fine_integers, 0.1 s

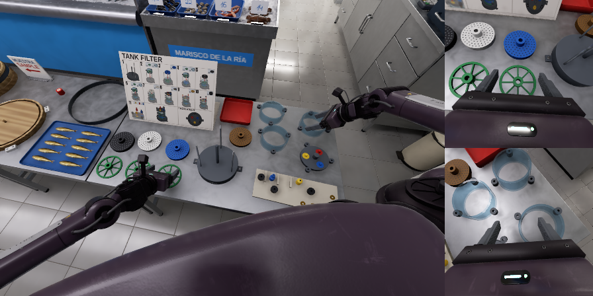R 496 -547 89, 48 31 -82, 53 -85 -1, 81. L 468 104 63, 63 -32 -71, -46 -89 0, 87. Base. Head -17 58. Camera 120 -22 709, 50 -15 -85, -29 -96 0
49556,-54729,8902,-27337,-7836,-8539,8149,46846,10366,6280,26711,-6534,11011,8725,0,0,0,-2955,10176

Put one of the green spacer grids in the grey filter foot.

49607,-54717,7561,-27332,-7872,-8659,4149,46767,10329,4920,26708,-6543,11015,4725,-5,18,5,-2951,10176
